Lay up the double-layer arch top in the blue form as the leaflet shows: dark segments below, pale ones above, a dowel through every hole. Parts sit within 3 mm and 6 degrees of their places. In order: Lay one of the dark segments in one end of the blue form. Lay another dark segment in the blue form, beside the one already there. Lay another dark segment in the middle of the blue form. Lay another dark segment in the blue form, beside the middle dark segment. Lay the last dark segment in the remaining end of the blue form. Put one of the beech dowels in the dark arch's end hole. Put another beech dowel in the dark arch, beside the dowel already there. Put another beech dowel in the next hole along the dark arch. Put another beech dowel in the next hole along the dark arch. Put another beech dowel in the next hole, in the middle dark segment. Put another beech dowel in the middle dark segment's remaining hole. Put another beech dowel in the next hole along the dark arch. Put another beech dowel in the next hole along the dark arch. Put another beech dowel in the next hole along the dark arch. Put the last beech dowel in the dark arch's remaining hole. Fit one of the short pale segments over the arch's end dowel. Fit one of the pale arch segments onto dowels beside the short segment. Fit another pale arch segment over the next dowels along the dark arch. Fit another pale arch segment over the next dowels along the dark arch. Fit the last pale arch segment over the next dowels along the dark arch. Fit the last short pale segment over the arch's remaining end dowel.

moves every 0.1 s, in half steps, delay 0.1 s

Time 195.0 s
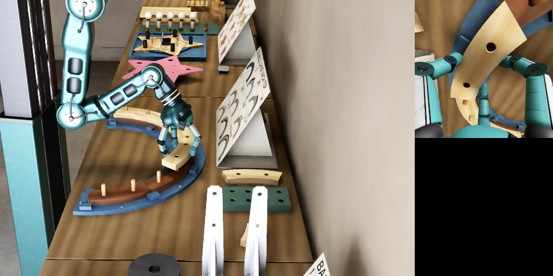C527 R482721657502600499405502531063t500452653i532518652m469518651e405692661

R500512500
R500512500
R500512500
R500512500
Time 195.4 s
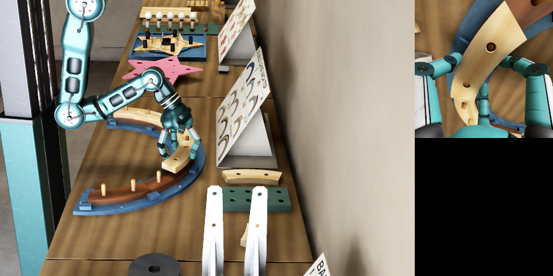C527 R482723657502600499405502531063t500452653i532518652m469518651e403691661

R501512501
R500510503
R500510500
R500512500
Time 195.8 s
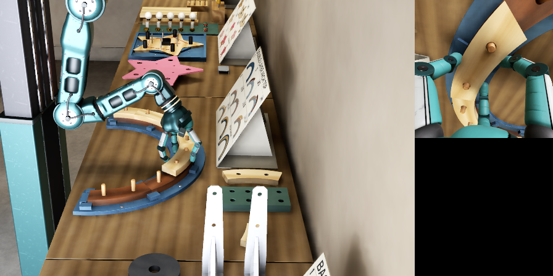C527 R482725657502600499405502531063t500452653i532518652m469518651e402691661

R500510500
hold
hold
R500504500t500511499i496498499m504498499
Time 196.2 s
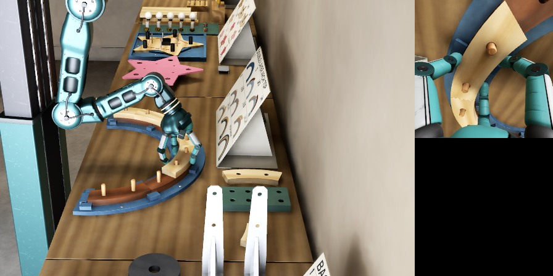C527 R482727657502600499405502531063t500452653i532518652m469518651e402691661

Rt500504499i504502500m496502500
Rt500496500i513507501m487508501
R500502500t500493500i516509501m483510501
R500498500t500492500i516509500m483510501
R500488500t500495500i508505500m491505500
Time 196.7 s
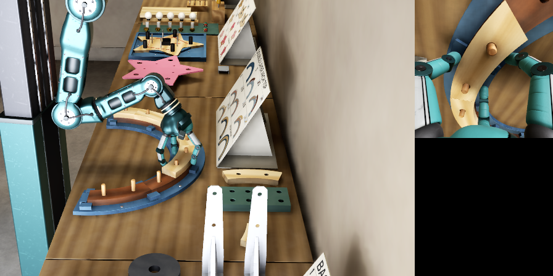C527 R482727657502600499405502531093t500445653i547527652m453527653e402691661

R500470500i503502500m497502500
R500454500500506500500m501500500
R503456500500530500500
R504466498501560499500
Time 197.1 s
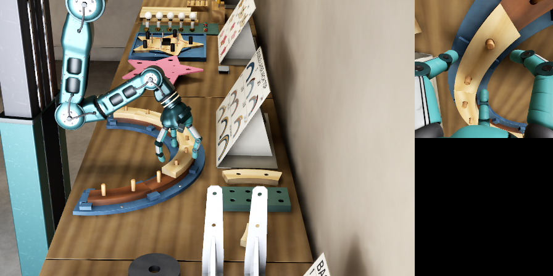C527 R482720657502600499408502539095t500444653i549528653m452528653e406692661

R510474498503580500500i499500500
R514476497503590500500
R520478497501592493500
R523480496499590483500
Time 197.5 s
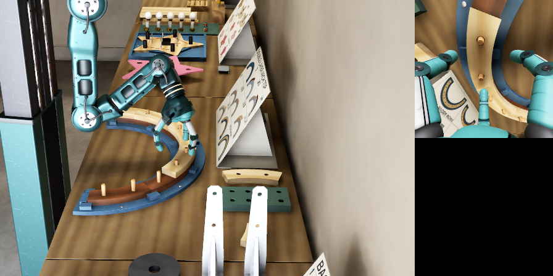C527 R486714656506600499454504589095t500444653i548528653m452528653e418693661

R527482495496582463500
R529486492491572448500
R529490489494566439500
R535492486502564433500
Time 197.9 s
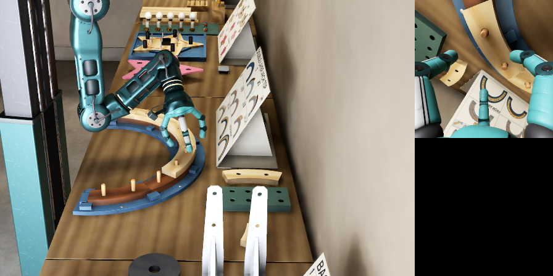C527 R492711654534593486502514599095t500444653i548528653m452528653e419693661

R535496483518562434500
R533498482535560437500
R528500482550556443500
R524500484558554450500
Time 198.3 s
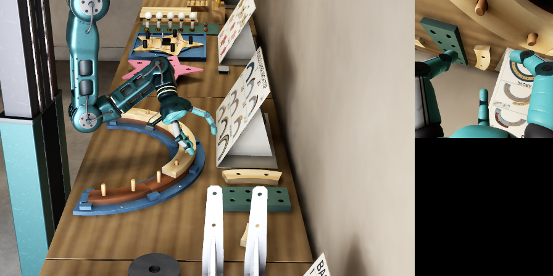C527 R499710651564574482544483588095t500444653i548528653m452528653e413693659

R519500485565554457500
R515500487568554462500
R514500488570554469500
R515500490573554475500
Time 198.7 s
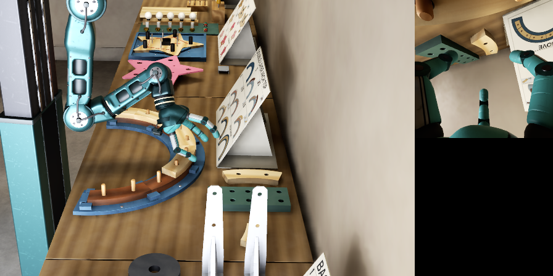C527 R503710648578561487560431540095t500444653i548528653m452528653e410692661

R514500491574554479500
R512500490574554482500
R512500490574554485500
R514500488575556488500
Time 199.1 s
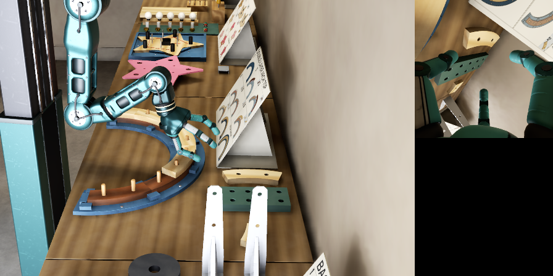C527 R506710645581557486553419474095t500444653i548528653m452528653e412693664

R514498488576556492500
R514498485575556496500
R515498484575556505500
R518498481573554513500
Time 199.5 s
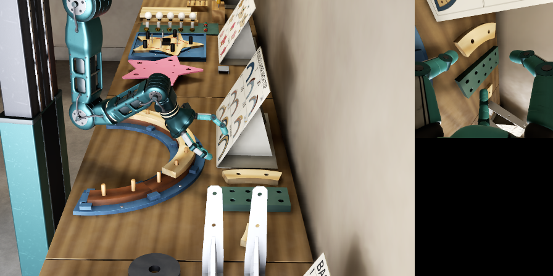C527 R509710642575565486530449420095t500444653i548528653m452528653e417693664

R522498477572554523500
R526498469569554532500
R533498462564554540500
R538498459557556548500
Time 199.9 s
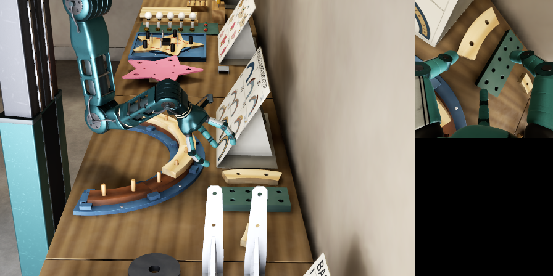C527 R513710637557582495504491401095t500444653i548528653m452528653e433692654

R553498470546554559500
R565498487538552568500
R573502516525552567500
R571508539516558559500
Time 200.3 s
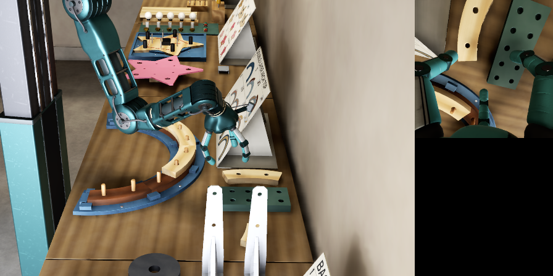C527 R525710634515599506465511407095t500444653i548528653m452528653e457683643

R567518554508570538500
R558530558505580518500
R546548551503572506500
R532560539503560503500
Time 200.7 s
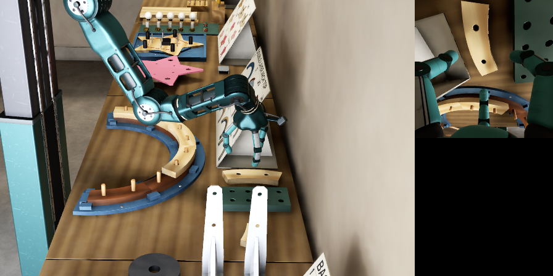C527 R538718646499600510420505441095t500444653i548528653m452528653e464680648

R519558521501538501500
R507552507500522500500
R500532500
hold
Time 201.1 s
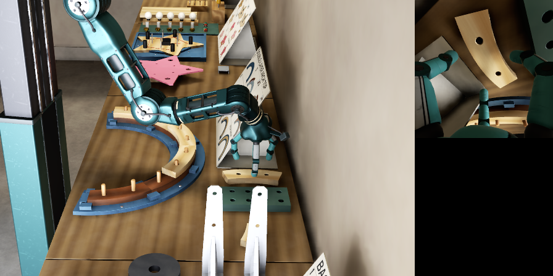C527 R540726648499599511412505453095t500444653i548528653m452528653e462682650

hold
hold
R499516501499502499500t500503500i498499500m502499500
R499530504t500508500i493496500m507496500
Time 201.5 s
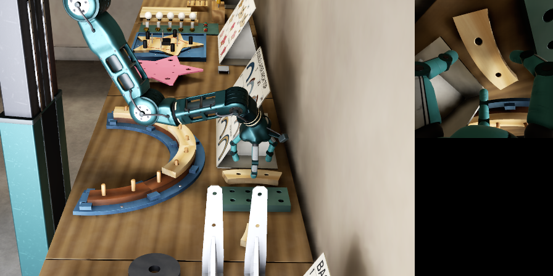C527 R539727648501599510412505453094t500445653i548528653m452528653e461683651

R497536506t500512500i490494500m510494500
R500528503t500512500i490494500m510494500
R500520503t500512500i490494500m510494500
R500514503t500503499i496498499m504498499
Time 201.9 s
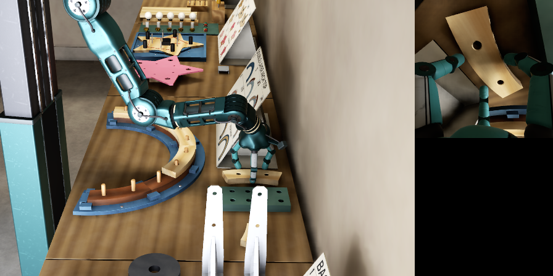C527 R539733648501600510412505454069t500458653i538522653m463521653e460683651

Rt500505498i492496498m507496498
Rt500507498i487493497m510494497
R500502500m509495498
Rt500506499
Ri488493498m507496499
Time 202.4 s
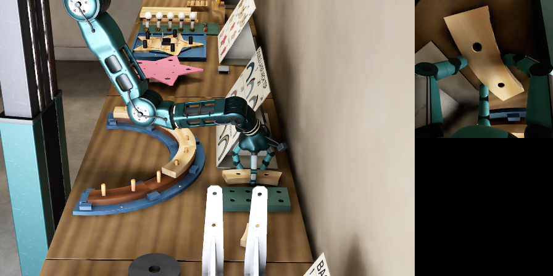C527 R539734649501600509412505454064t500461652i537522652m466519652e460683652

Ri489493498
R499498499
R499478499501496499500i488493497m507497498
R498454496500490497500
R497424486497480497500i487492497m507497498
R491408472497470497500i488492497m507498498
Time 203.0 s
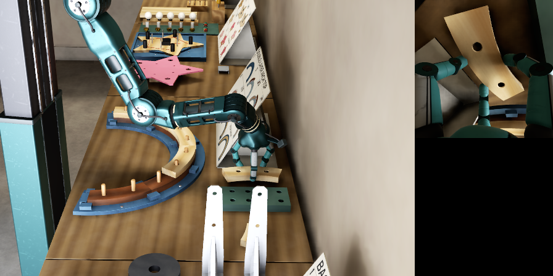C527 R539728648501600509414506449064t500461652i538522652m467519652e461683651

R481406444496456496500i488492497m507498499
R469418419494446495500i488492497m507498499
R457436397491438492500i488492497m507498499
R447456387490436485500i488492497m507498498
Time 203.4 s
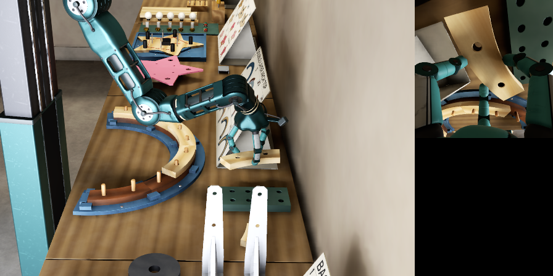C527 R533709633504600505439506421064t500461652i538522652m467519652e465678641

R437478386482448464500i488492497m507498498
R426492392471464443500i488492497m507499498
R418500409453468439500i488492497m507499499
R417500428435466447500i488492497m507499499
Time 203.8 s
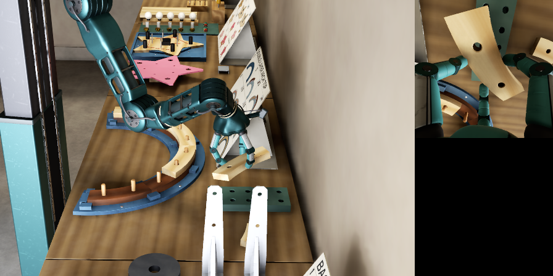C527 R521706612532595494465506406064t500461652i538522652m467519651e449685638

R423502453424464461500i488492497m507499499
R431504471419462476500i488492497m507499499
R439504486416460493500i488491497m507499499
R445504495417458504500i488491497m507499499
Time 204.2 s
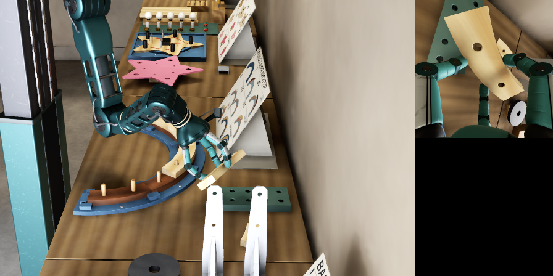C527 R507706603560570462488461409064t500461652i538522652m467519652e430692652

R455502501420456515500i488491497m507500499
R459502506423454527500i488491497m507500499
R465500508428452539500i488491497m507500499
R469500507434452547500i488491497m507500499
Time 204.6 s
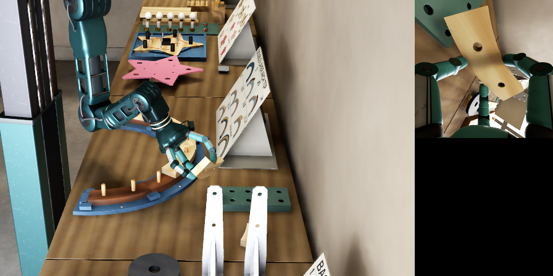C527 R497706603567553448521419445064t500461652i538522652m467519652e420693663

R472500507438452552500t500504499i488491497m507500499
R472500509441454554500i488491497m507500499
R472500512444456560500i488491497m507500499
R472498512445458564500i488491497m507501499
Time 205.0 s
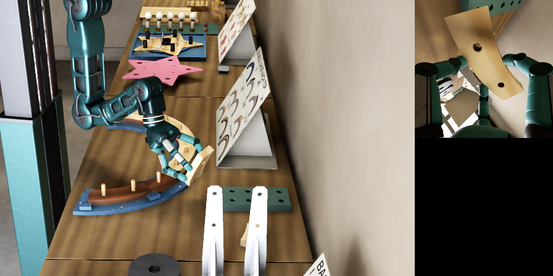C527 R491706604565554447562422497064t500461652i538522652m467519652e416693665

R472498512450458568500i488491497m507501499
R471498514454458569500i488491497m507501499
R467498515461460573500i488491497m507501499
R460498520469462577500i488491497m507501499
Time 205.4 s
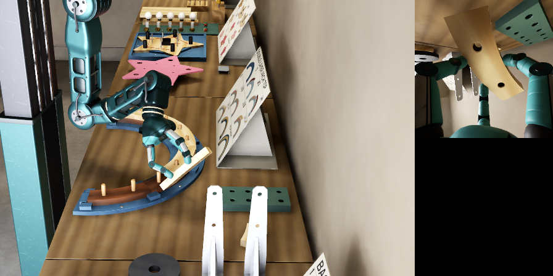C527 R484706608550567445585473545064t500461652i538522652m467519652e414693664

R449500529481458578500i488491497m507501499
R437504535494454577500i488491497m507501499
R429512538516450567500i488491497m507502499
R433522536536452555500i488491497m507502499
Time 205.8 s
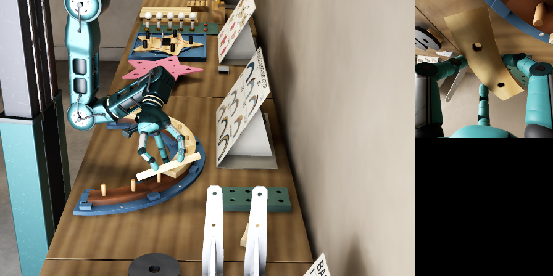C527 R471707615526585455568517572064t500461652i538522652m467519652e411693663

R448532526545458545500i488491497m507502499
R469536515544468535500i488491497m507502499
R486534506535478524500i488491497m507502499
R496530502523488516500i488491497m507502499
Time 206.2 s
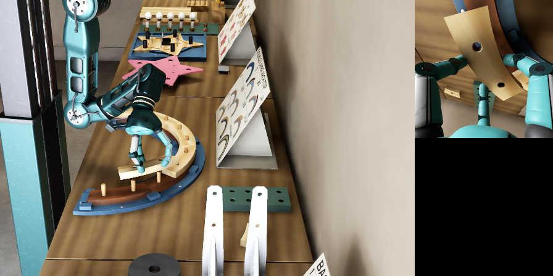C527 R463715620509599487545507589064t500461652i538522652m467519652e413693665

R500518500512494508500i488491497m507502499
R499506501i488490497m507502499
Ri488490497m507502499
Ri488490497m507502499
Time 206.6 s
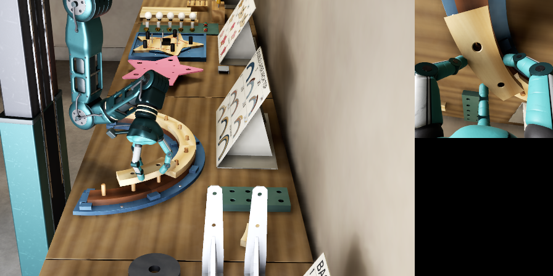C527 R463717620506600493542504591064t500461652i538522652m467519652e415693665

Ri489491497m507502499
R503502500i489490497m507502499
R503506500500500503500i488490497m507502499
R501508501i488490497m507502499
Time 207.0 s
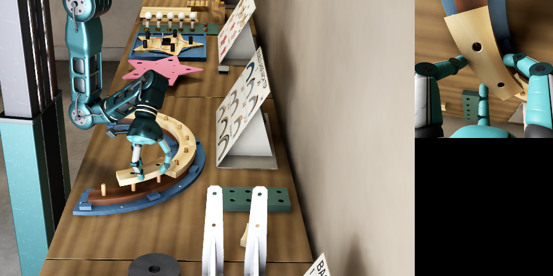C527 R463717620506600492542504591064t500461652i538522652m467519652e415693665

R500510500i488490497m507502499
R500512500i489490497m507502499
R499512499i489490497m507502499
R499510499i489490497m507502499
